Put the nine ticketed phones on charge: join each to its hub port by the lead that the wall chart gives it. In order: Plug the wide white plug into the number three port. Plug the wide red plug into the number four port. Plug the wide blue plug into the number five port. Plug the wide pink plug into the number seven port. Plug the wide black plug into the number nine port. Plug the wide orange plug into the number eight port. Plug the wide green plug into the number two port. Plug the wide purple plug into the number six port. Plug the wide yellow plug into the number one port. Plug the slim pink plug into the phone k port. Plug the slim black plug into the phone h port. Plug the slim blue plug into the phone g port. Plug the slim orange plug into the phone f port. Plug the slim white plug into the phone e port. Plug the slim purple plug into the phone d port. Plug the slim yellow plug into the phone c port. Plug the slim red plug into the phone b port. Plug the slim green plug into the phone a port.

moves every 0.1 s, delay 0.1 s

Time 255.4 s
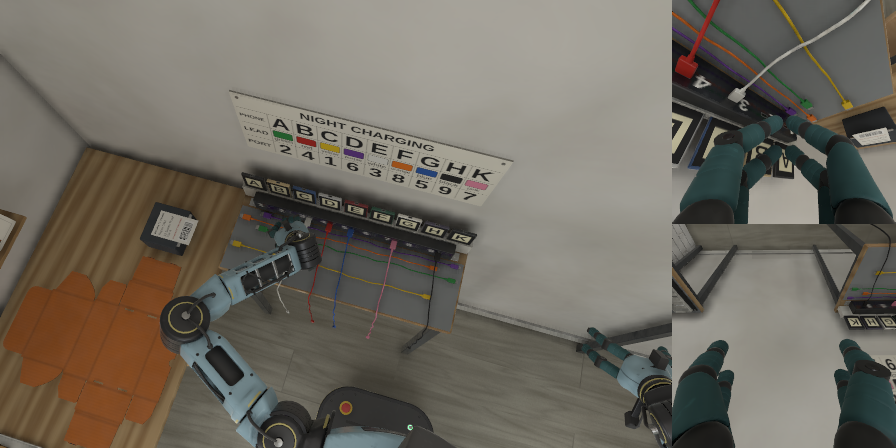C571 R636749271515582555404500527112t519434631i519566631m481566631r481434631e655759195 L460816356469581550416502446003t519510631i519491631m481490631r481509631e423745280

L447514530497490499500
L457520534
L466524535
L476522530
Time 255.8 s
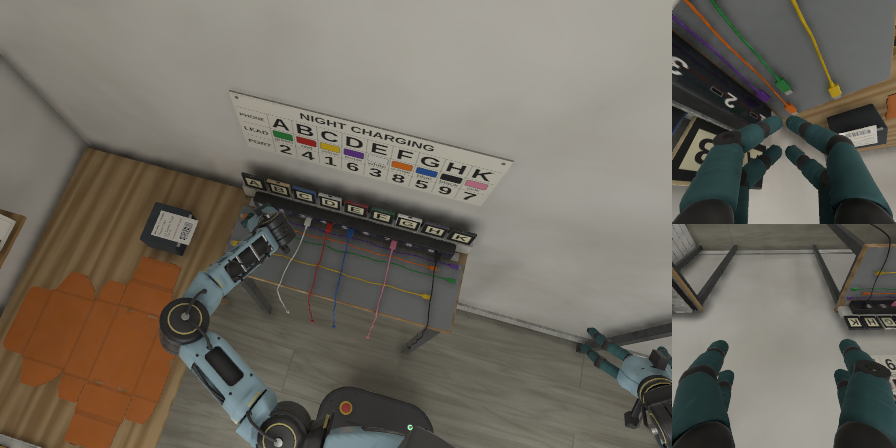C571 R636749271515582555404500527112t519434631i519566631m481566631r481434631e655759195 L444820363465584543422500437003t519510631i519491631m481490631r481509631e424746281

L484516522
L491509513
hold
hold
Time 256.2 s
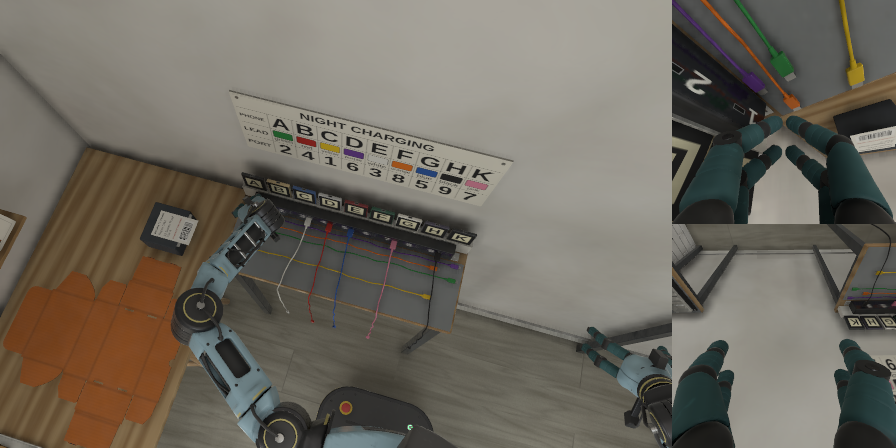C571 R636749271516582555404500527112t519434631i519566631m481566631r481434631e655759195 L436827373464584542424500435003t519510631i519491631m481490631r481509631e429749285

hold
hold
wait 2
L501500498
hold
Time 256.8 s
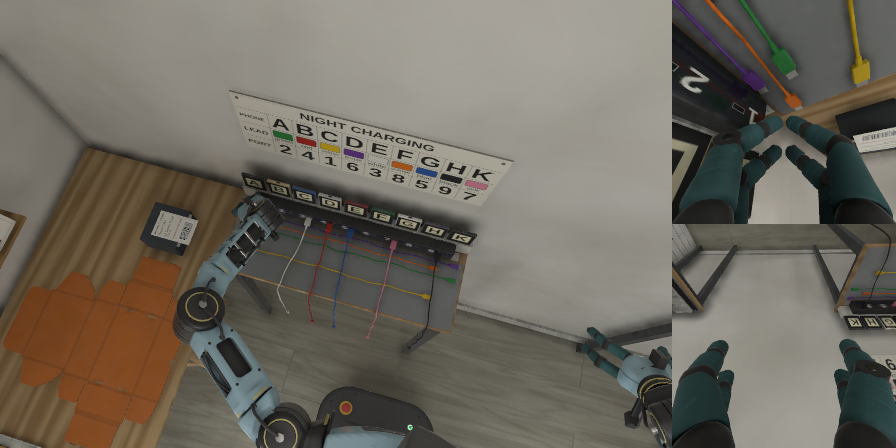C571 R636749271515582555404500527112t519434631i519566631m481566631r481434631e655759195 L435827374465583542423500436003t519510631i519491631m481490631r481509631e429749286

L501500498
hold
hold
L500504499
L500509499500501500500
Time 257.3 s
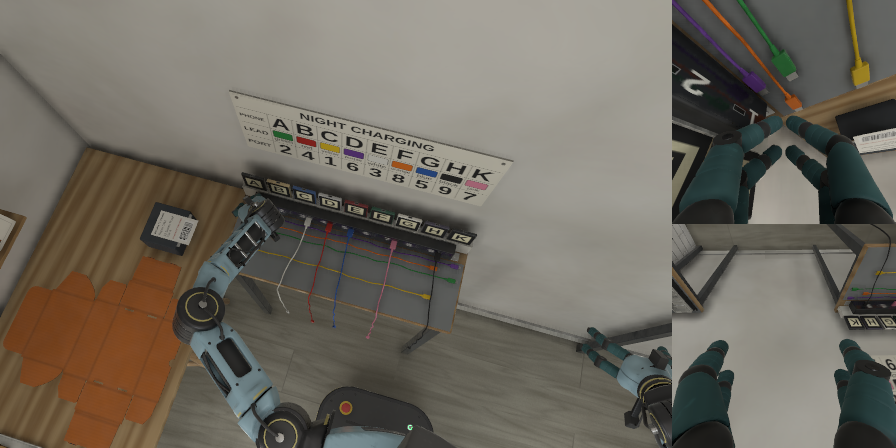C571 R636749271516582555404500527112t519434631i519566631m481566631r481434631e655759195 L436827374465583542423500436003t519510631i519491631m481490631r481509631e429749286

L501516499500502499500
L501521499499503499500
L500521499
L498519500
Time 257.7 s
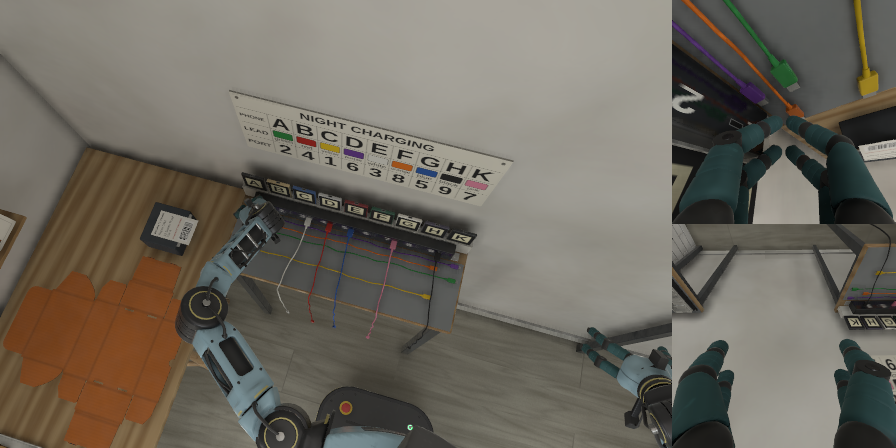C571 R636749271515582555404500527112t519434631i519566631m481566631r481434631e655759195 L436832374466584542422500437003t519510631i519491631m481491631r481509631e430751287

L496514501500499500500
L493510502500496500500m500496501
L489506502500490501500m500494502
L486504501500484501500
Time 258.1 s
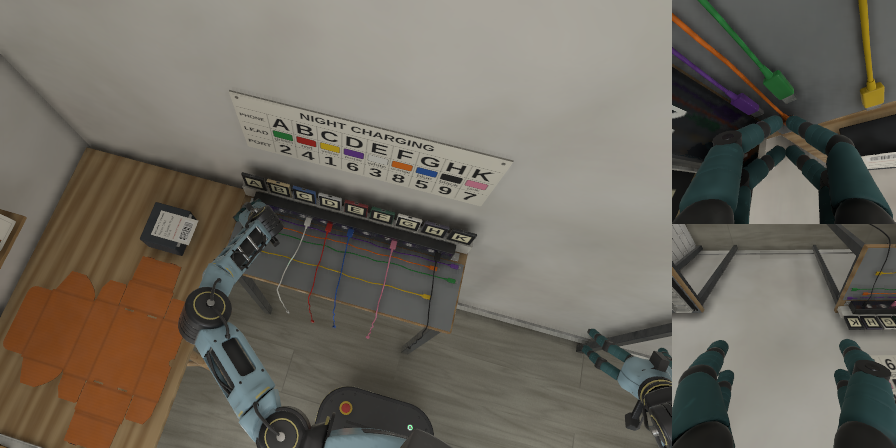C571 R636749270515582555404500527112t519434631i519566631m481566631r481434631e655759195 L435836373466584543423501437003t519510631i519491631m481494630r481510631e431753287

L484503501500480501500m500493502
L484502500500477501500m500493502
L483501499500475501500m500493502
L484501498500475502500m500494502
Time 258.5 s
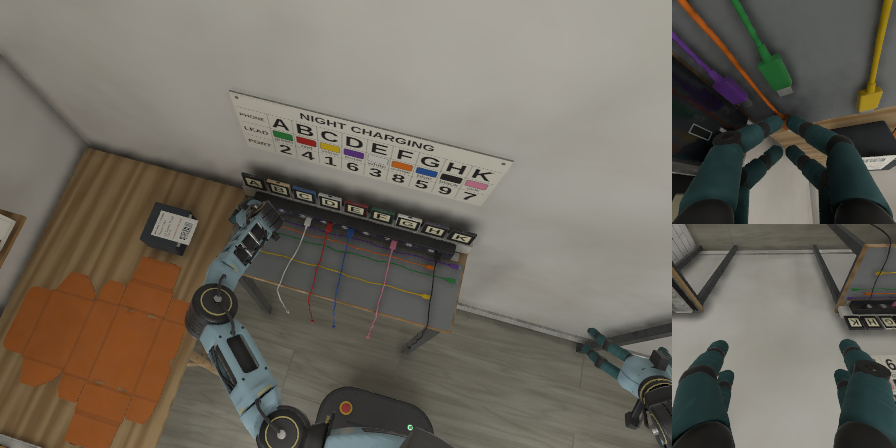C571 R636749271515582555404500527112t519434631i519566631m481566631r481434631e655759194 L430837374457583535438501422003t519510631i519491631m481490631r481510631e434754289

L482501496500475502500m500501500
L482501496500475502500
L483501497500479501500
L485501498500483501500m500502499
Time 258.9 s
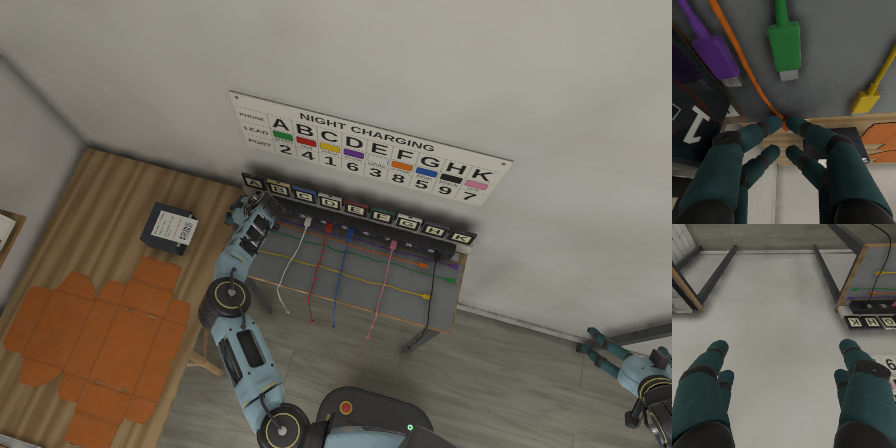C571 R636749271515582555404500527112t519434631i519566631m481566631r481434631e655759195 L425837373448583522461500408003t519510631i519490631m481489632r481510631e439757293

L487501499500489501500
L490501500
hold
Lt500506500i500494500m500494500r500506500
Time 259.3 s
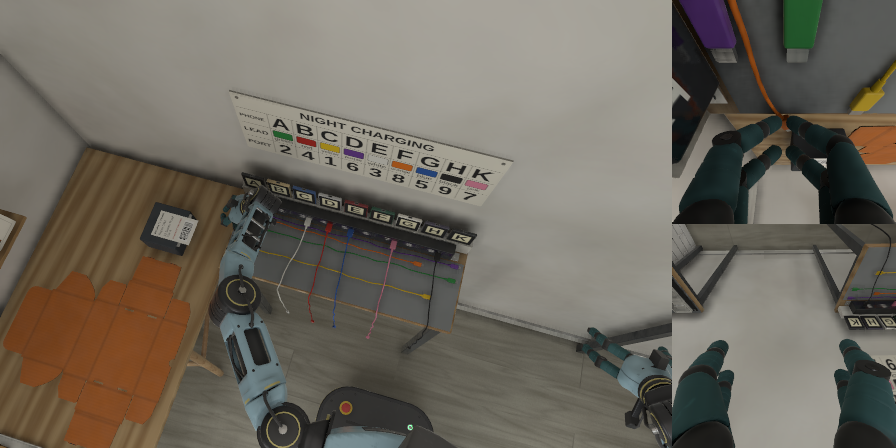C571 R636749271515582555404500527112t519434631i519566631m481566631r481434631e655759195 L421837373445582516472500404004t519510631i519490631m481490631r481510631e444760295

Lt500514500i500486500m500488500r500512500
L499499499i500484499m500489500
Lt500507500i500490500
Li500498500
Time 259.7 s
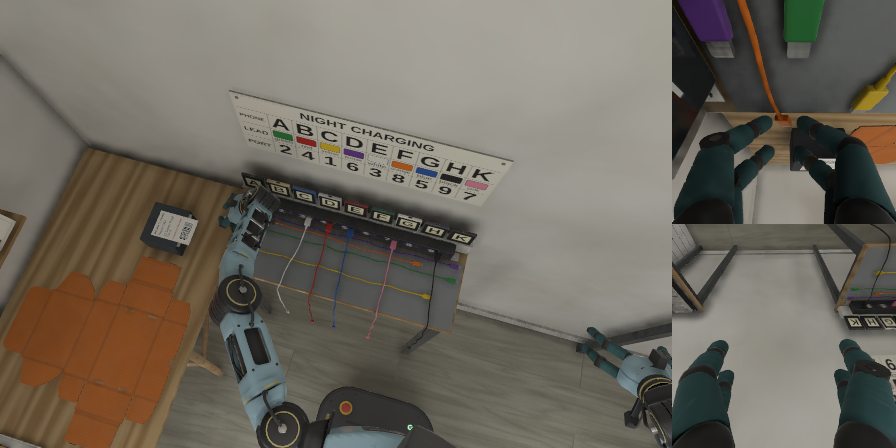C571 R636749271515582555404500527112t519434631i519566631m481566631r481434631e655759195 L420837373445582515473500404028t519522631i519478631m481480631r481519631e444760295

Lt500499500
hold
hold
hold
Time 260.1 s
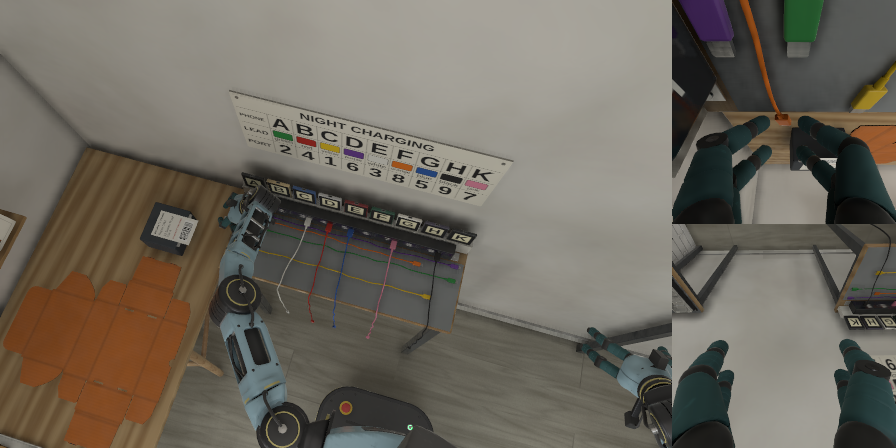C571 R636749271516582555404500527112t519434631i519566631m481566631r481434631e655759195 L420837373445582515473500404028t519522631i519478631m481479631r481521631e444760295

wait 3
L499500499501499502500
L499501499502497505500
L499503499502495508500
L499504500502494510500
L498505500503493511500
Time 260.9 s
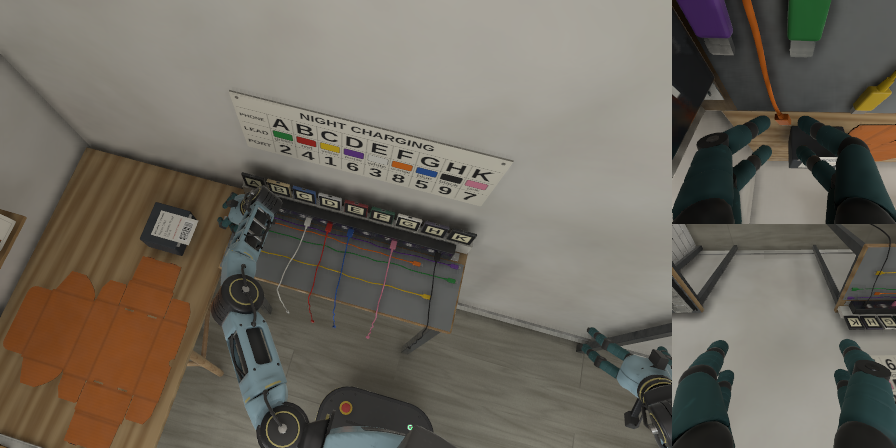C571 R636749271516582555404500527112t519434631i519566631m481566631r481434631e655759195 L420838373441580515475500403028t519522631i519478631m481478631r481522631e446761295

L498505501503493512500
L498504500503494510500
L499502499502496507500
hold
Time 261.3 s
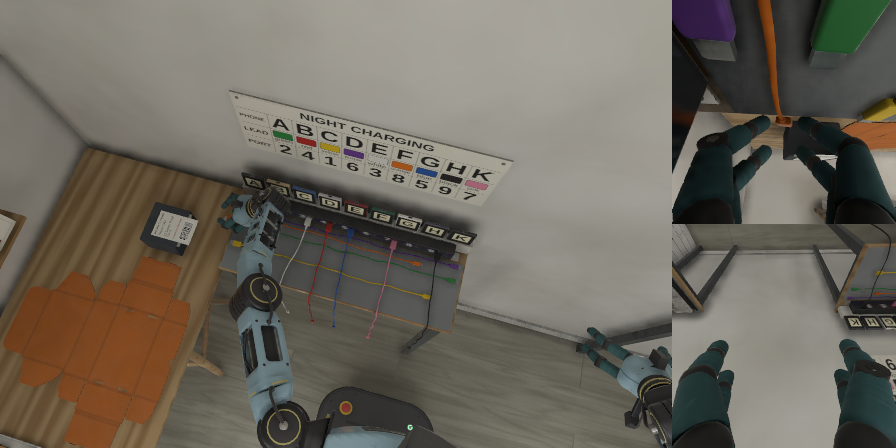C571 R636749271516582555404500527112t519434631i519566631m481566631r481434631e655759195 L419839373432573512482500402028t519522631i519478631m481478631r481522631e455767297

hold
hold
hold
hold
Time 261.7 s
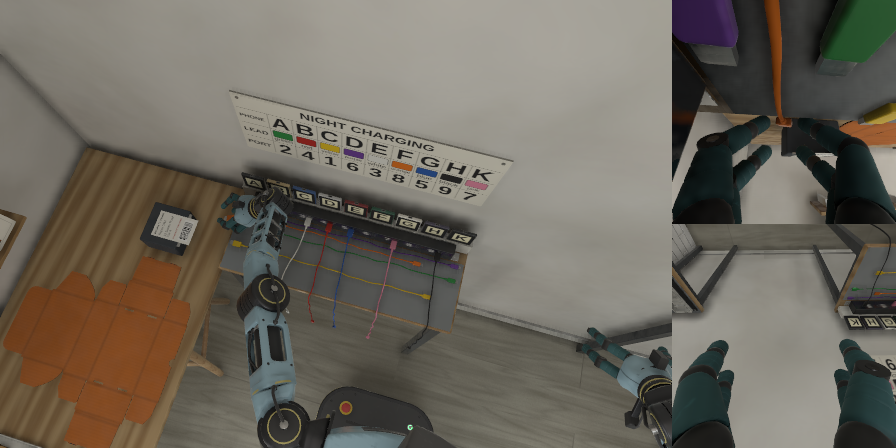C571 R636749271515582555404500527112t519434631i519566631m481566631r481434631e655759195 L419839373429569512484500401027t519522631i519478631m481478631r481522631e458769297

Lt500495500i500505500m500505500r500495500
hold
Lt500495500i500505500m500505500r500495500
Lt500495500i500505500m500505500r500495500
Lt500495500i500505500m500505500r500495500
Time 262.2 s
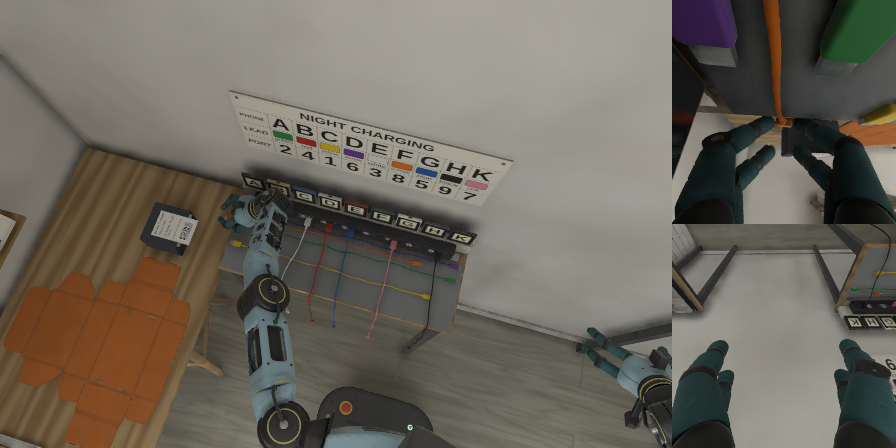C571 R636749271515582555404500527112t519434631i519566631m481566631r481434631e655759195 L419839373429569512484500401019t518518631i519482631m481483631r481517631e458769297

Lt500495500i500505500m500505500r500495500
Lt500499500i500501500m500505500r500495500
Lm500505500r500495500
Li500500499m500505500r500495500
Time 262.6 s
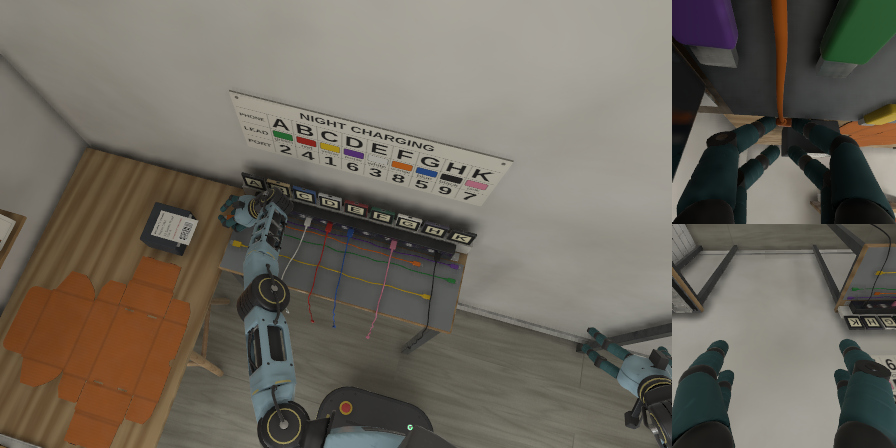C571 R636749271515582555404500527112t519434631i519566631m481566631r481434631e655759195 L419839373429569512484500401014t518515632i519485632m481489631r481511631e458769297

Lm500505500r500495500
Lm500505500r500495500
Lt501490496i500515495m500512494r500488494
Lt501481491i500528486m500524485r500476485
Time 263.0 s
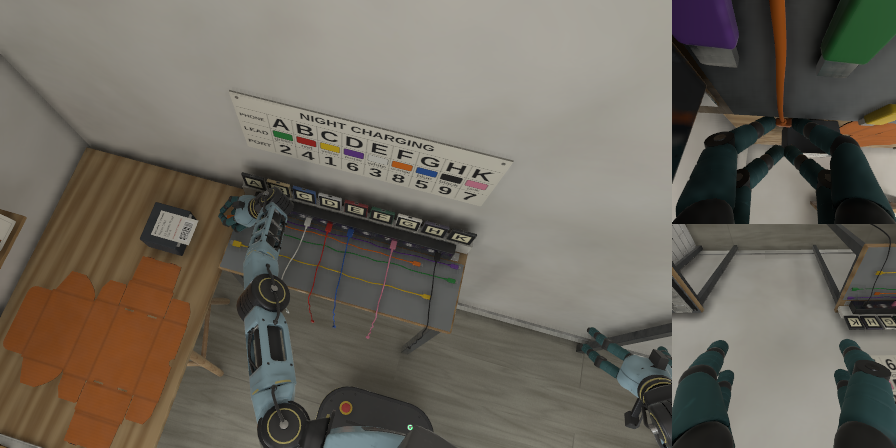C571 R636749271515582555404500527112t519434631i519566631m481566631r481434631e655759195 L419839373429569512484500401015t518515632i519484631m481493632r481507632e458769297

Lt500474486i500536477m500533475r500467475
Lt500477488i500532481m500529479r500471479
Lt500476487i500534478m500531477r500469477
Lt500481491i500528485m500524484r500476484
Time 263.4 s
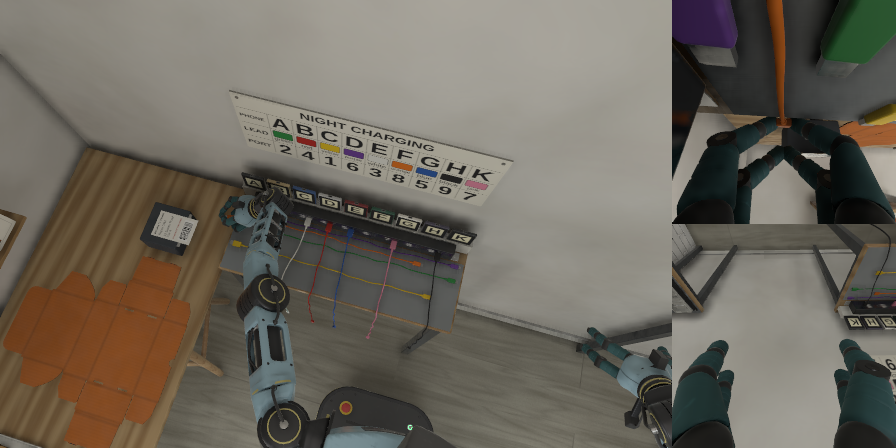C571 R636749271515582555404500527112t519434631i519566631m481566631r481434631e655759195 L419839373429569512484500401010t518513630i519487631m481495630r481505630e458769297

Lt500487495i500519491m500516490r500484490
Lt500489496i500517493m500513492r500486492
hold
hold
hold
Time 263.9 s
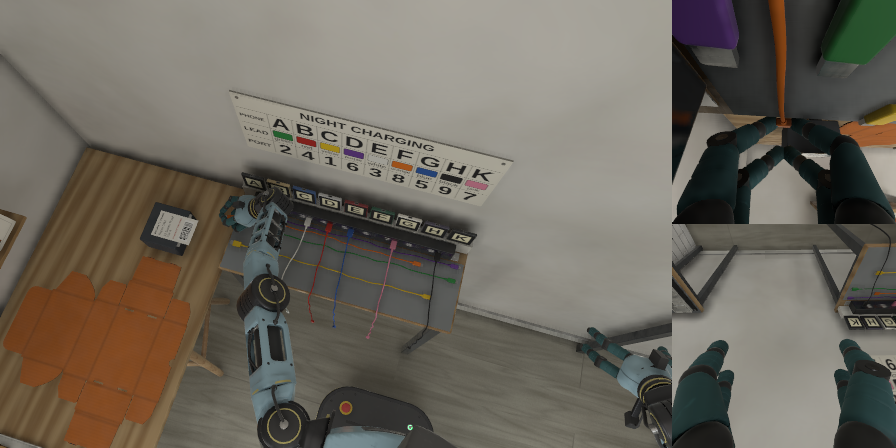C571 R636749271515582555404500527112t519434631i519566631m481566631r481434631e655759195 L419839373429569512484500401011t518513631i519486631m481494630r481505630e458769297

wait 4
L499500498
hold
hold
hold
L499495498
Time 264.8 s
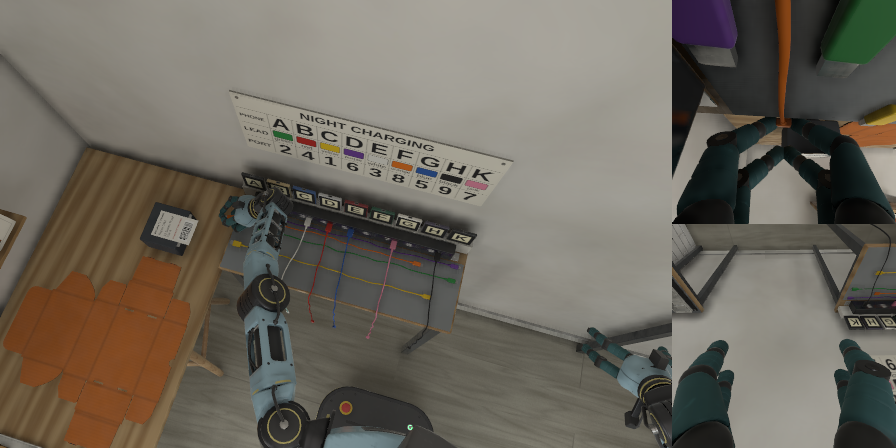C571 R636749271515582555404500527112t519434631i519566631m481566631r481434631e655759195 L419840373429569512484500401011t518513631i519486631m481494630r481505630e458769297

L498490498
L497481499500501501500
L496472499500504501500
L495461498500507501500
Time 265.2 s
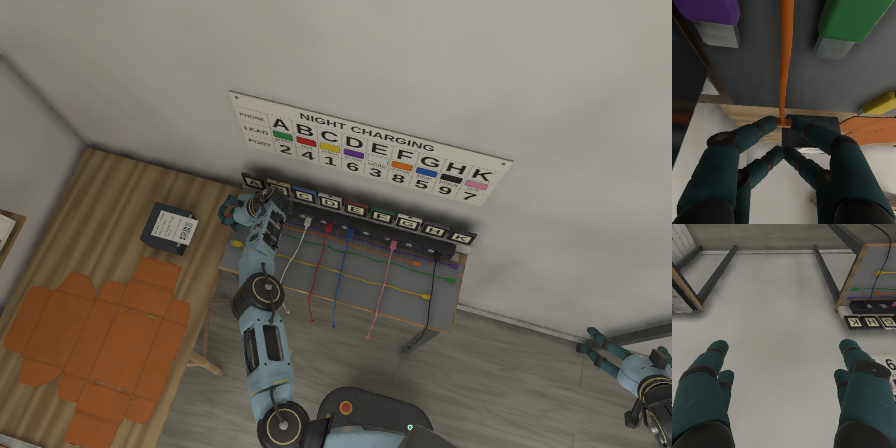C571 R636749271515582555404500527112t519434631i519566631m481566631r481434631e655759195 L418836374429569512484500401011t518513631i519486631m481494630r481505630e455766297

L494454497500511500500t500488495i500520491m500516491r500484491
L493450495500516500500t500485494i500523489m500519489r500481489
L493448495500520500500t500483492i500526486m500523486r500478486
L493446494500522500500t500481490i500529483m500526483r500475483
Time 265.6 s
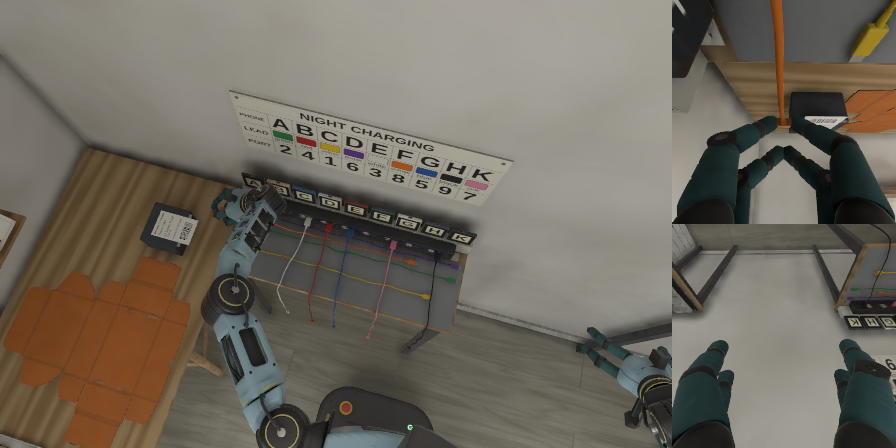C571 R636749271515582555404500527112t519434631i519566631m481566631r481434631e655759195 L417822373430569522471500404010t518513631i519487631m481494630r481505630e442754294

L493446494500524500500t500479489i500532480m500528480r500472480
L493446495500524500500t500477487i500535477m500531477r500470477
L493446495500525501500
L494446495500525501500
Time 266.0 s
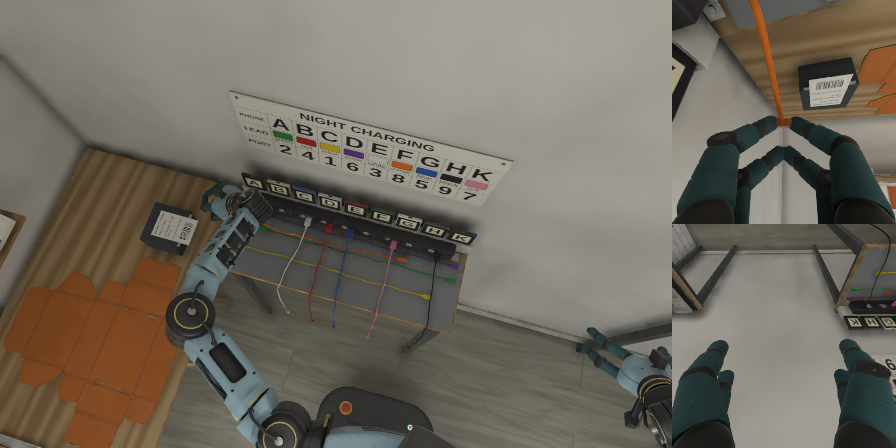C571 R636749271515582555404500527112t519434631i519566631m481566631r481434631e655759195 L415805372438569539447500415009t518512630i519487631m481495629r481505629e426746283

L494446495501525501500t500478488
L496444496501525501500
L497443496501525501500
L499440498502525501500
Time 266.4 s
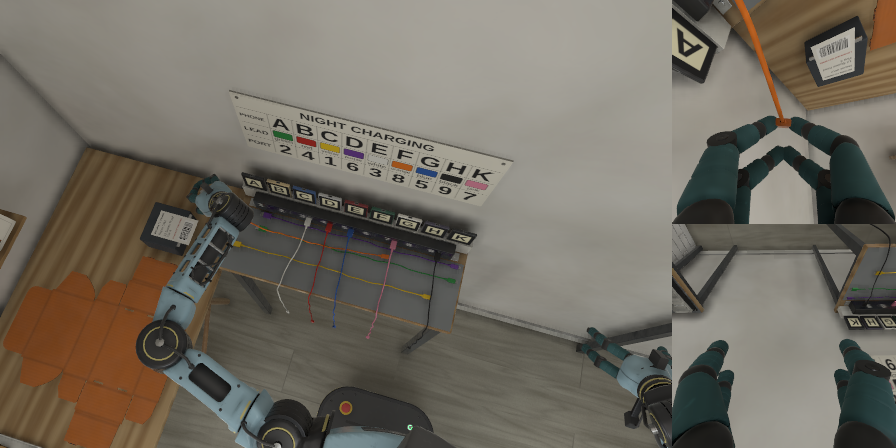C571 R636749271515582555404500527112t519434631i519566631m481566631r481434631e655759195 L414788371451568554426500433009t518512630i519487631m481495629r481504629e416745271

L500437499503525501500
L502434500504524501500
L504432500504524501500
L506432500504524501500t501480490i500533480m500528481r500473481
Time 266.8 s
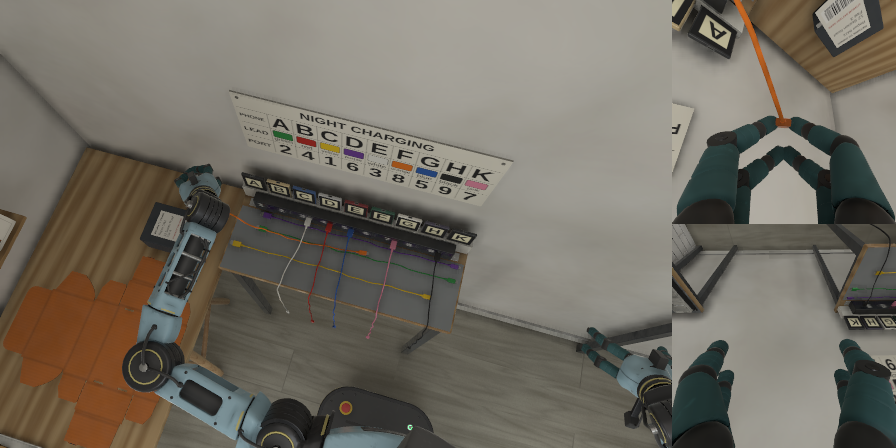C571 R636749271515582555404500527112t519434631i519566631m481566631r481434631e655759195 L414768372467566567411501455009t518512630i519487631m481495629r481504629e411746263

L507431501504525501500t501479489i500534478m500529479r500471479
L508431501505525501500t501481491i500531481m500527482r500474482
L510431500505525501500t500486494i500524487m500520488r500481488
L511431499505525501500t500491497i500518492m500514493r500487493e507479509
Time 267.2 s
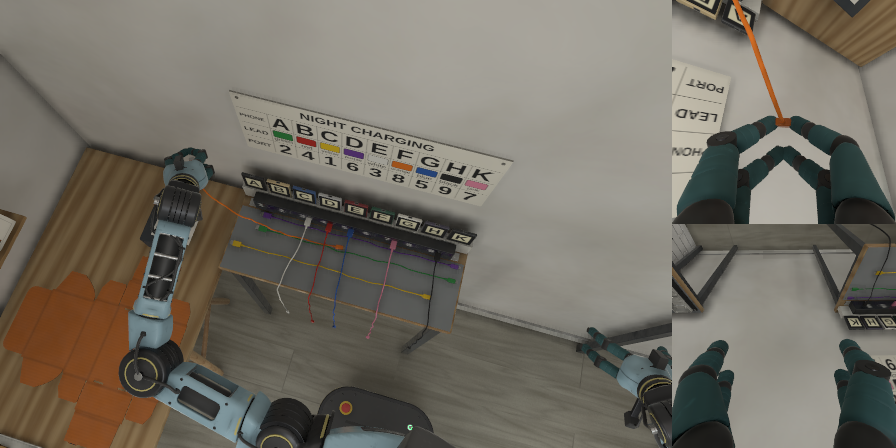C571 R636749271516582555404500527112t519434631i519566631m481566631r481434631e655759195 L417747373486563576402502481010t519512630i519487631m481495629r481505629e411744262

L513431499504524501500
L516430497504524501500
L520431495504523501500t500489496i501518492
L524434490503520501500
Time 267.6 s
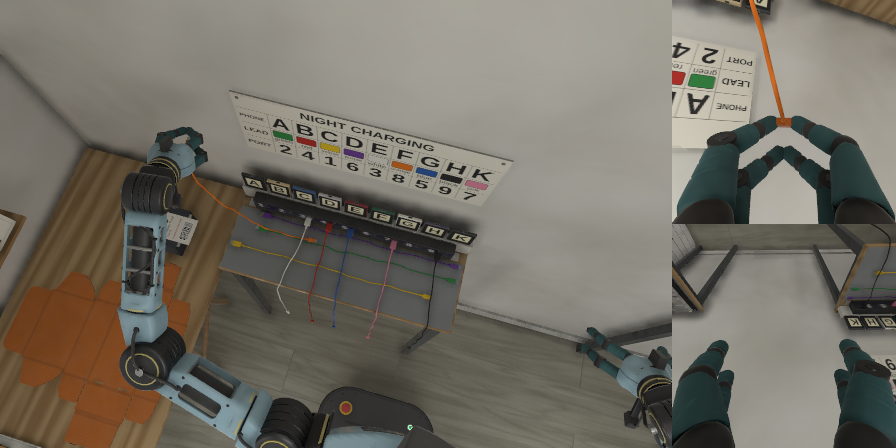C571 R636749271516582555404500527112t519434631i519566631m481566631r481434631e655759195 L421725373507560579400501508011t519513631i519487631m481494630r481505630e414737265

L527438484501516501500
L531447478499512501500
L534455472498508501500
L538467468497504501500i501518492
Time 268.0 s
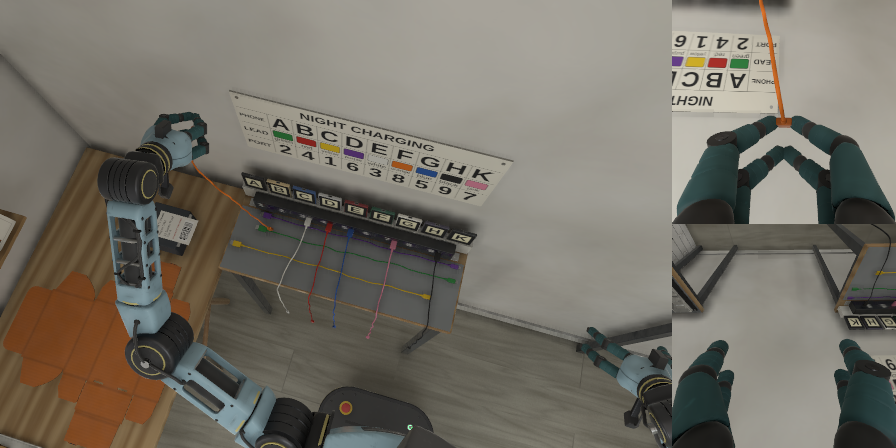C571 R636749271516582555404500527112t519434631i519566631m481566631r481434631e655759195 L429708369519560578403500524011t519513631i519487631m481494630r481505630e420727270

L542477465496502501500t500486494i501521489m500518490r500483490e502488495
L546487464495500501500t500484493i501525487m500521488r500479488
L550494463495500502500t500482491i501528484m500524485r500476485
L554498463495500501500t500479490i501531482m500527482r500473482
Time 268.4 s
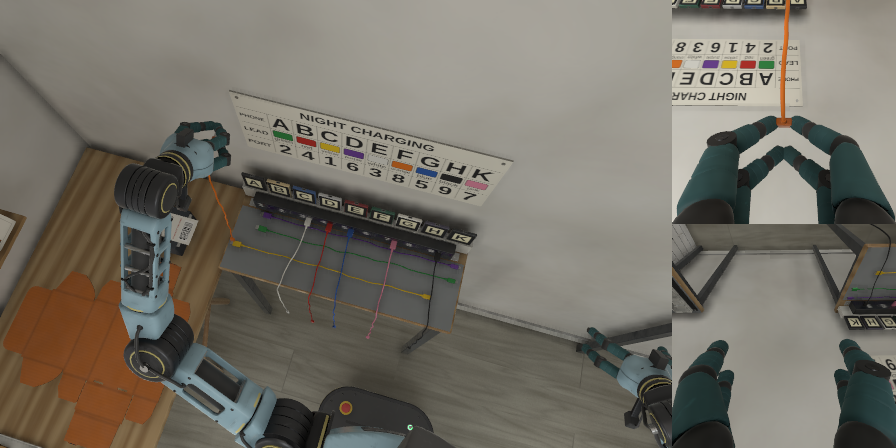C571 R636749271516582555404500527112t519434631i519566631m481566631r481434631e655759195 L444699357521563575404500527010t519513631i519487631m481495630r481505630e421723269

L558500462495500501500t500477488i501534478m500529479r500471479
L560501462495500501500i501535477m500531478r500469478
L561501461495500501500i501535477e507487501
L562501461495500501500i501535477e510483501
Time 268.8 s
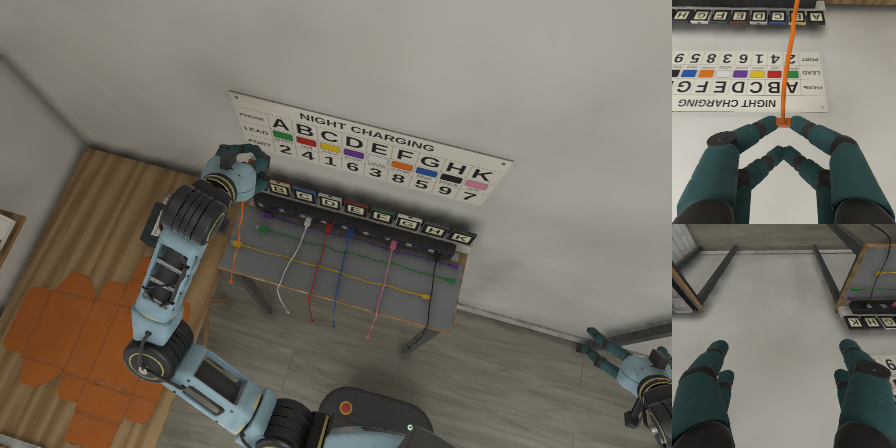C571 R636749271516582555404500527112t519434631i519566631m481566631r481434631e655759195 L462699346520567572404500527009t519513630i519487631m481495630r481505630e421722268

L562501461495500501500e513480502
L563502461495501501500i501535477e517479504
L563502461495501501500i501535477e521477505
L563502461495500501500i501535477e524475505
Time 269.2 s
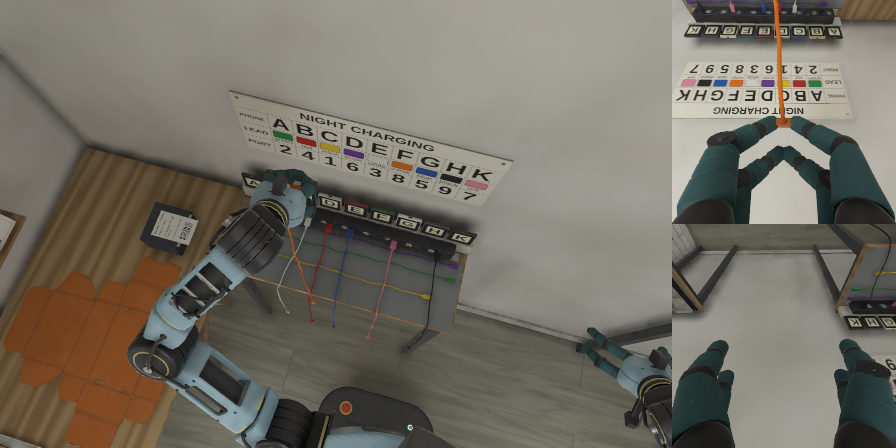C571 R636749271516582555404500527112t519434631i519566631m481566631r481434631e655759195 L479699335519570569404499527009t519513630i519487631m481495630r481505630e425716269

L562502461495500501500i501535477
L561501461495500500500i502535477
L560501461495500500500i502535477
L558501462495501500500i502535477e535473502
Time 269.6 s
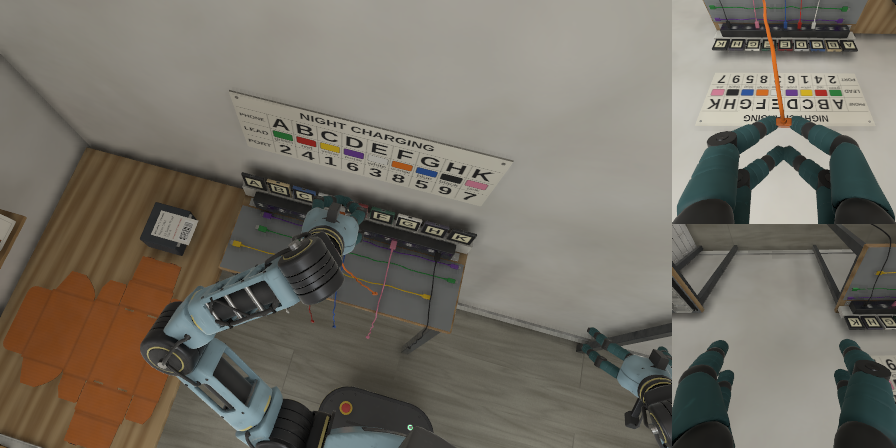C571 R636749271516582555404500527112t519434631i519566631m481566631r481434631e655759195 L501699322518574565404499527009t519513630i519487631m481495630r481505630e433708271

L556502463495501501500i502535477e536474500
L551502464496500501500i502535477e536477498
L547505466496500501500i502535477e535480498
L542512470495500500500i502535477
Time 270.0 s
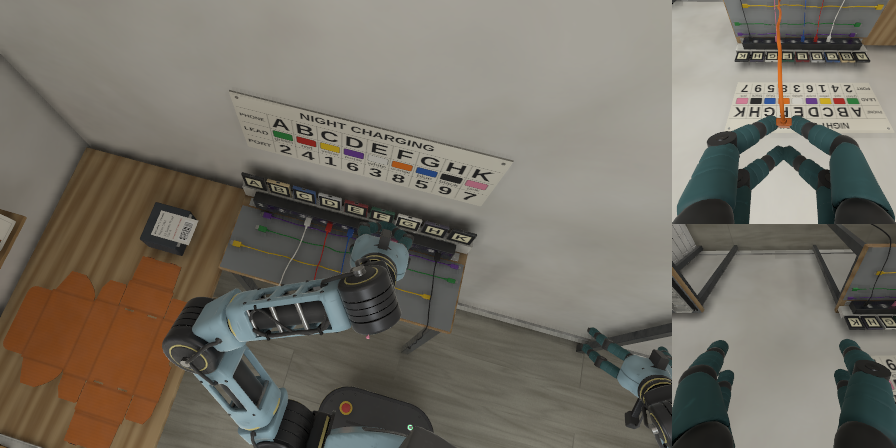C571 R636749271516582555404500527112t519434631i519566631m481566631r481434631e655759195 L519700310517577561404499527009t519513630i519487631m481495630r481505630e444699271

L537520475495500500500i502535477
L532533481495500500500i502535477
L527545487494500501500i502535477
L522557492494501501500t499477488i502535477e508507513
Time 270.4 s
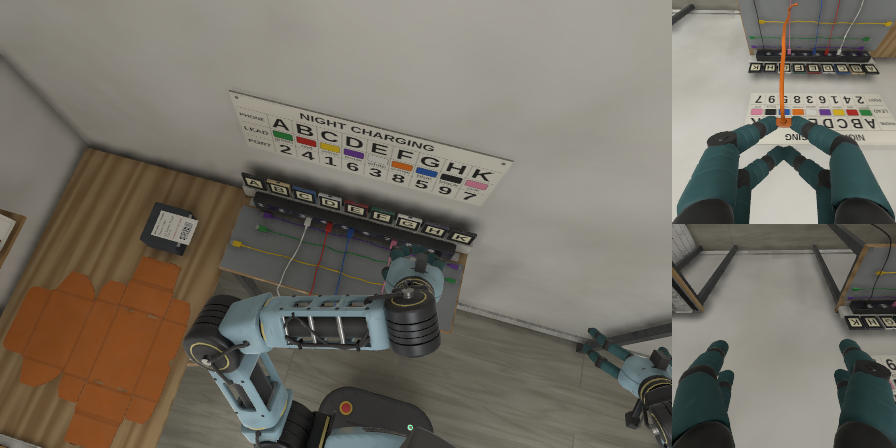C571 R636749271515582555404500527112t519434631i519566631m481566631r481434631e655759195 L531707302516580558404499527009t519513630i519487631m481495630r481505630e453696271

L518565496494501501500i502535477e504510515
L513569498494501501500i502535477e501513516
L508571500494500501500t500477488i502535477e500515518
L505572503495500501500i502535477e500517518
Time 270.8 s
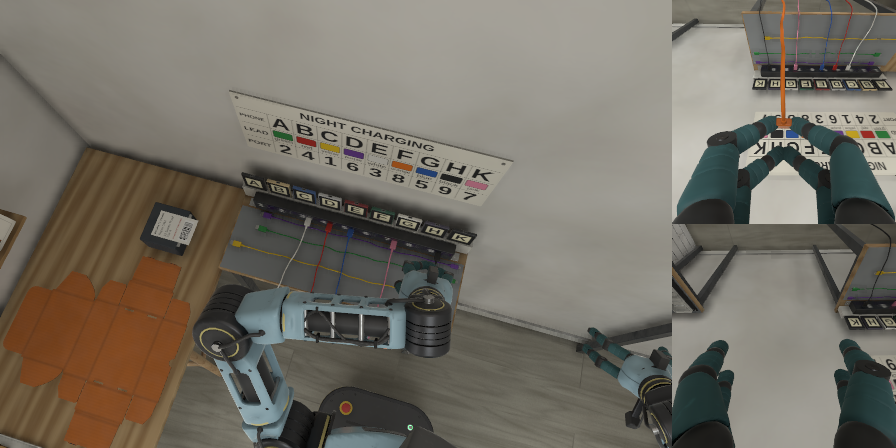C571 R636749271515582555404500527112t519434631i519566631m481566631r481434631e655759195 L537724301515583553404499527009t518513630i519487631m481495630r481505630e455698276

L503572506i502535477e500518519
L502572508i502535477e501518518
L502571509i502535477e502519518
L502571510500501499500i502535477e505519518
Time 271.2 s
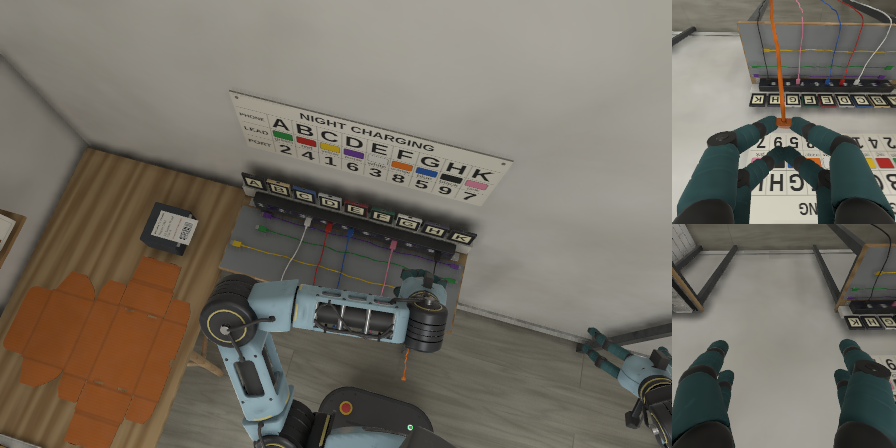C571 R636749271515582555404500527112t519434631i519566631m481566631r481434631e655759195 L539747303513585550404499527009t518513630i519487631m481495630r481505630e456703281

L502571511i502535477
L502571511501501499500i502535477
L501571511i502535477
L501571511502500499500i502535477e517523519
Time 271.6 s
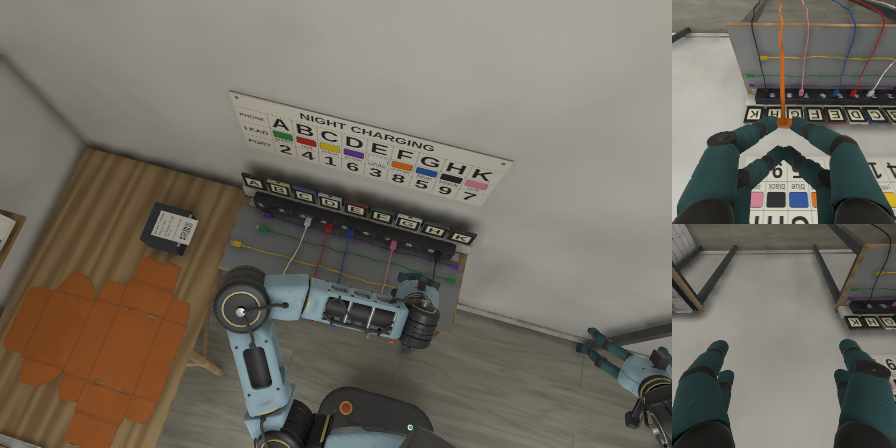C571 R636749271515582555404500527112t519434631i519566631m481566631r481434631e655759195 L541773308514585550404500527009t518513630i519487631m481495630r481505630e458710287

L502570512502500499500i502535477
L502568514503500499500i502535477
L503565516505500498500i502535477
L504562520508501497500i502535477
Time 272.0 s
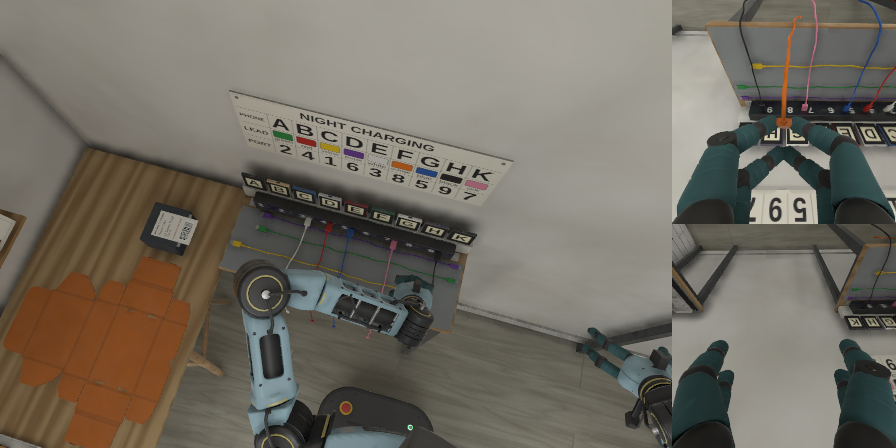C571 R636749271515582555404500527112t519434631i519566631m481566631r481434631e655759195 L542793311514584552404500527009t518513630i519487631m481495630r481505630e464717294

L506557525511501496500i502535477e524532514
L507551530515501496500i502535477
L509547534518500495500i502535477
L510543537520500494500i502535477e520549511
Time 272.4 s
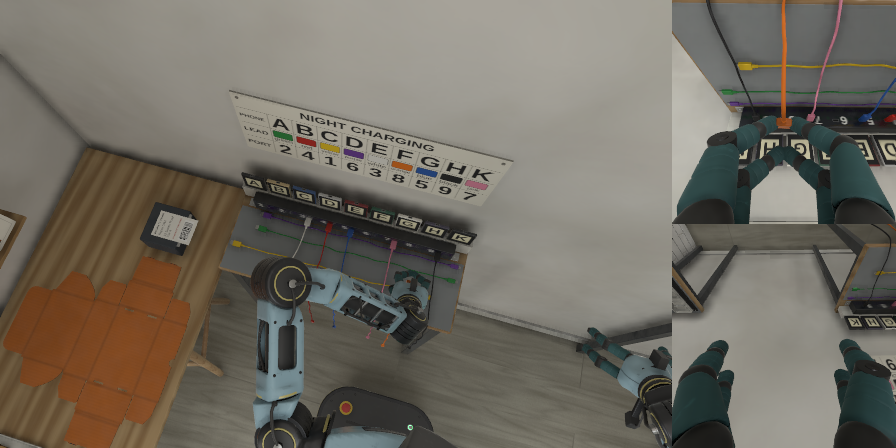C571 R636749271516582555404500527112t519434631i519566631m481566631r481434631e655759195 L544812319517578560404500527009t518513630i519487631m481495630r481505630e471728299

L510540538521500494500i502535477e510557510
L508535534519501494500i502535477e505559507
L506529528517501495500i502535477e501551503
L503519518i502535477e501537500
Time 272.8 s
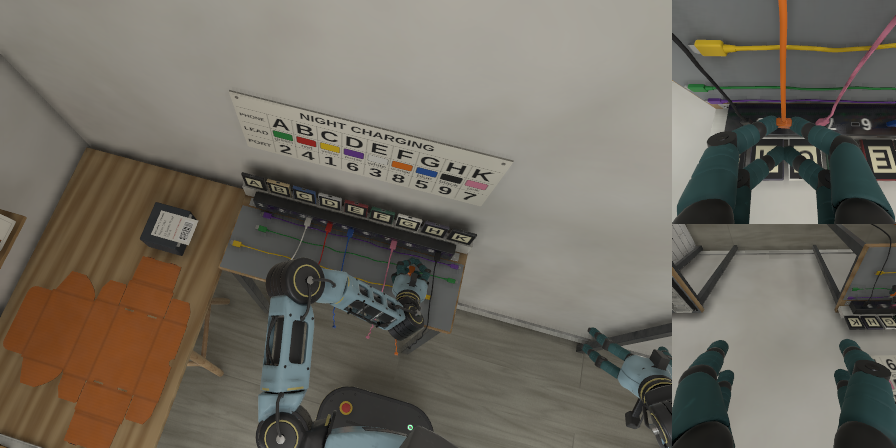C571 R636749271515582555404500527112t519434631i519566631m481566631r481434631e655759195 L548826332521562576404500527009t518513630i519487631m481495630r481505630e476744302

Re500500499 L501509510i502535477e500520500
Li502535477
L499500502502500499500t501480490i502532480m500528481r500472481
Lt501485494i502525487m500520488r500480488
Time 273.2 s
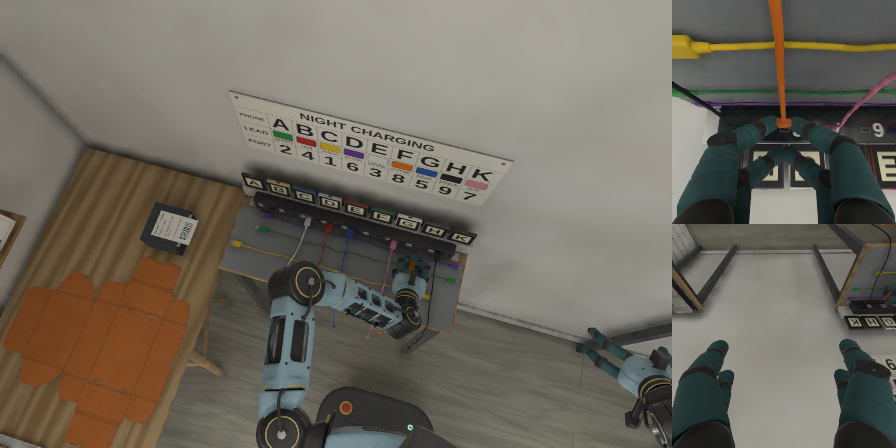C571 R636749271515582555404500527112t519434631i519566631m481566631r481434631e655759195 L549830336523556580404500528009t518513630i519487631m481495630r481505630e476752302

Lt500490497i502518492m500513493r500487493
Lt500490496i502518491
Li502518492
Li502518492
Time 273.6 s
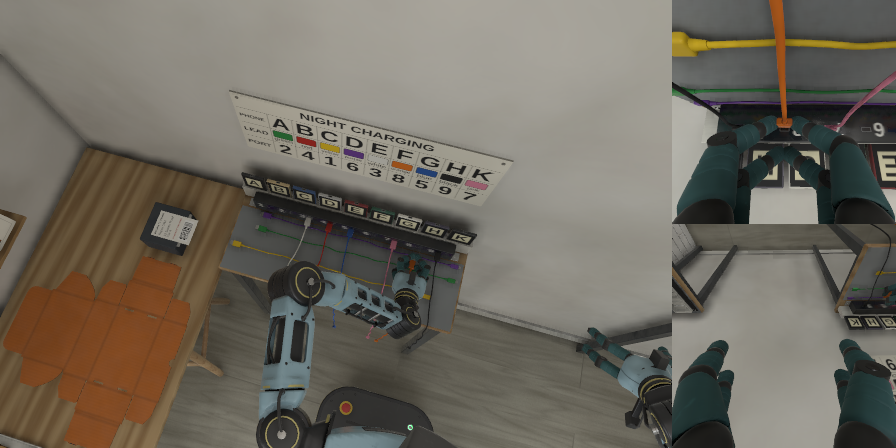C571 R636749271515582555404500527112t519434631i519566631m481566631r481434631e655759195 L549830336523555580404500528011t518514631i519487631m481495630r481505630e476753302

L498499501i502517492
Li502517492
L498500501i502518492
Li502518492
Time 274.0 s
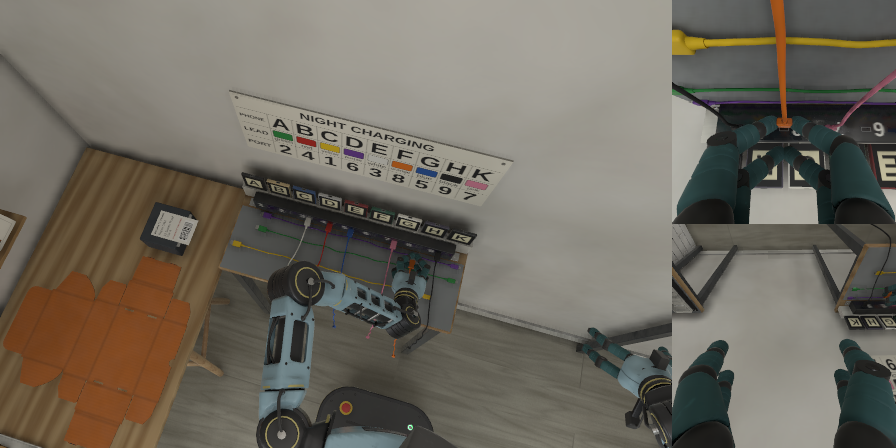C571 R636749271515582555404500527112t519434631i519566631m481566631r481434631e655759195 L549830336523555580404500528011t518514631i519487631m481495630r481505630e476753302

Li502517492
Li502517492
Li502517492
Li502517492
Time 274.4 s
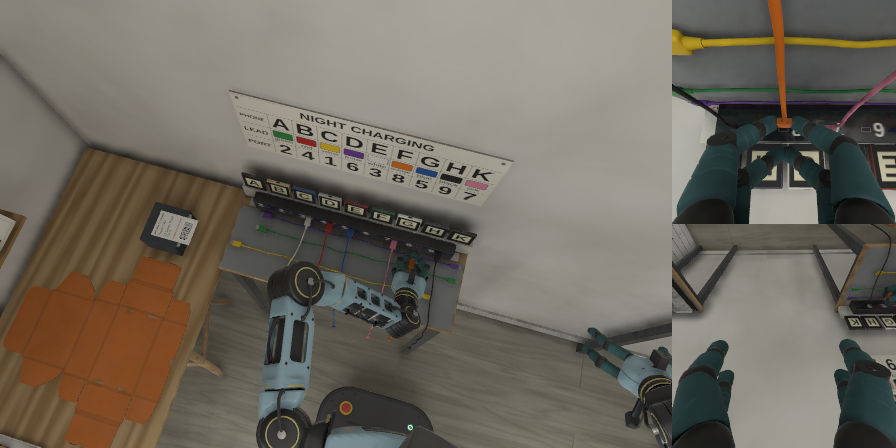C571 R636749271515582555404500527112t519434631i519566631m481566631r481434631e655759195 L549830337523555580404500528011t518514631i519487631m481495630r481505630e476753302

Li502517492
Li502517492
L499500501i502517492
L500503503502500499500i502517492
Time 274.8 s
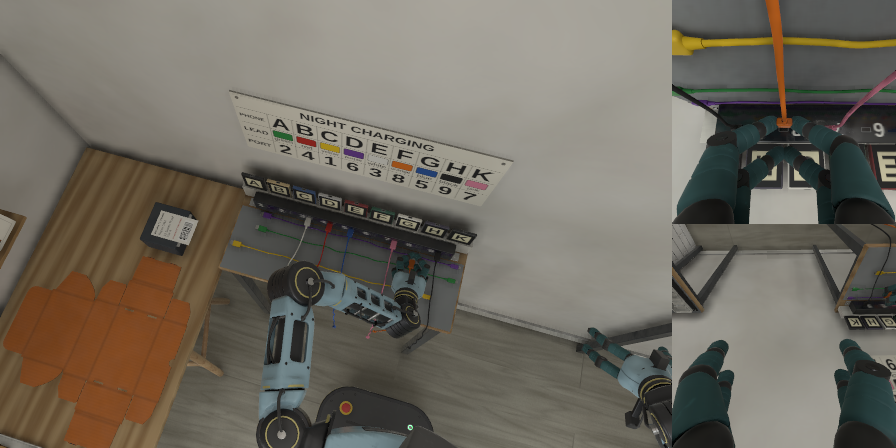C571 R636749271515582555404500527112t519434631i519566631m481566631r481434631e655759195 L549830336523555580404500528011t518514631i519487631m481495630r481505630e476753302

L500504505503500499500i502517492e501512499
L500504503i502517492
Li502517492
Li502517492
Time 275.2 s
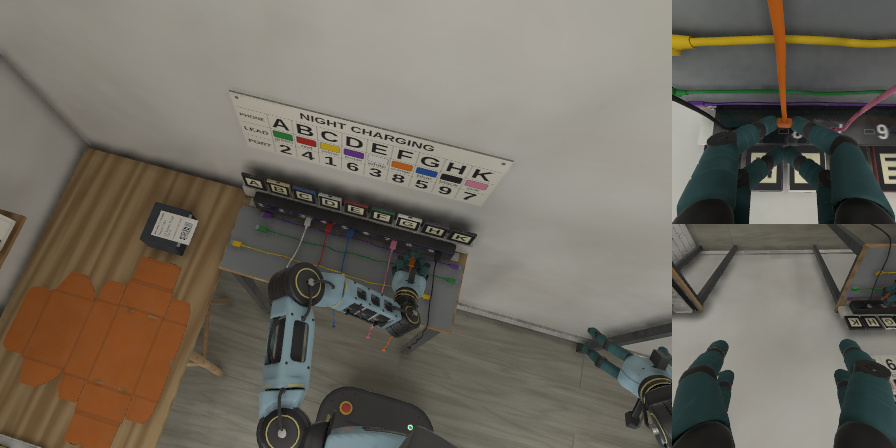C571 R636749271515582555404500527112t519434631i519566631m481566631r481434631e655759195 L549831338523553582404500528011t518514631i519487631m481495630r481505630e476755302

Li502517492
Li502517492
Li502517492
Li502517492
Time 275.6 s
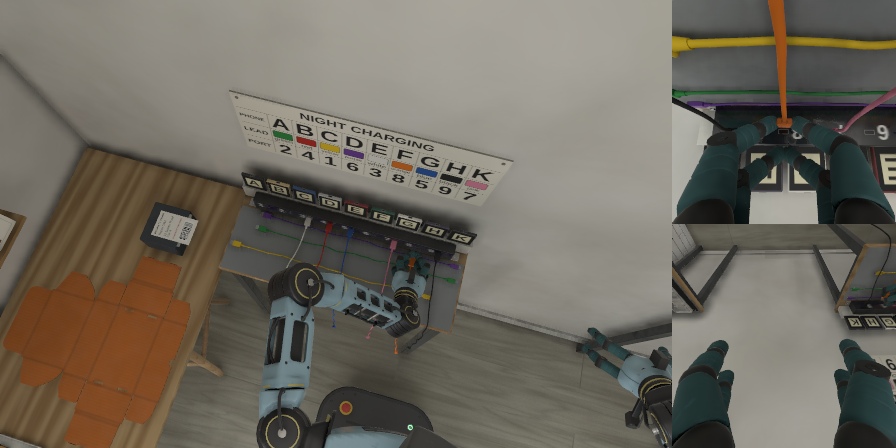C571 R636749271515582555404500527112t519434631i519566631m481566631r481434631e655759195 L549831338523553582404500528011t518514631i519487631m481495630r481505630e476756302

Li502517492
Li502517492
Li502517492
Li502517492
